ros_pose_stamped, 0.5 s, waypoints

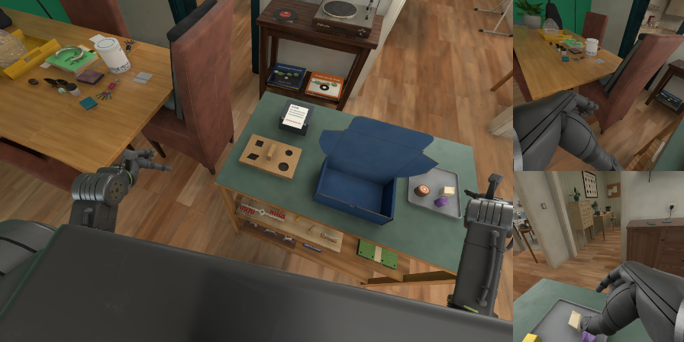R 467 -551 155, 73 -9 -68, -13 -99 0, 27, tips 13 12 105, 13 67 106, 5 37 63, -8 34 56, -18 33 50. L 385 358 177, 56 -47 -68, -51 -84 16, 81, tips 13 10 103, 18 -89 104, 3 -89 105, -11 -90 102, -24 -88 86. Base. Camera 116 13 694, 49 10 -87, 20 -98 0
right_pose: {position: {x: 0.4668, y: -0.5511, z: 0.1548}, orientation: {x: 0.915, y: -0.058, z: 0.398, w: 0.026}}
right_gripper: {position: 0.0268}
right_thumb: {thumb_x: 0.0130, thumb_y: 0.0123, thumb_z: 0.1047}
right_index: {index_x: 0.0130, index_y: 0.0666, index_z: 0.1056}
right_middle: {middle_x: 0.0052, middle_y: 0.0368, middle_z: 0.0625}
right_ring: {ring_x: -0.0084, ring_y: 0.0337, ring_z: 0.0557}
right_little: {little_x: -0.0182, little_y: 0.0329, little_z: 0.0505}
left_pose: {position: {x: 0.3847, y: 0.3582, z: 0.1775}, orientation: {x: 0.891, y: -0.215, z: 0.357, w: 0.178}}
left_gripper: {position: 0.0806}
left_thumb: {thumb_x: 0.0126, thumb_y: 0.0103, thumb_z: 0.1033}
left_index: {index_x: 0.0178, index_y: -0.0890, index_z: 0.1043}
left_middle: {middle_x: 0.0033, middle_y: -0.0895, middle_z: 0.1053}
left_ring: {ring_x: -0.0106, ring_y: -0.0901, ring_z: 0.1021}
left_little: {little_x: -0.0237, little_y: -0.0879, little_z: 0.0857}
base: {forward: 0.0000, left: 0.0000, turn_left: 0.000}

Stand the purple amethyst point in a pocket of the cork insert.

right_pose: {position: {x: 0.4661, y: -0.5515, z: 0.0952}, orientation: {x: 0.899, y: -0.051, z: 0.434, w: 0.021}}
right_gripper: {position: 0.0274}
right_thumb: {thumb_x: 0.0130, thumb_y: 0.0122, thumb_z: 0.1047}
right_index: {index_x: 0.0128, index_y: 0.0677, index_z: 0.1056}
right_middle: {middle_x: 0.0059, middle_y: 0.0368, middle_z: 0.0627}
right_ring: {ring_x: -0.0085, ring_y: 0.0330, ring_z: 0.0558}
right_little: {little_x: -0.0181, little_y: 0.0330, little_z: 0.0505}
left_pose: {position: {x: 0.3851, y: 0.3582, z: 0.1184}, orientation: {x: 0.891, y: -0.215, z: 0.357, w: 0.178}}
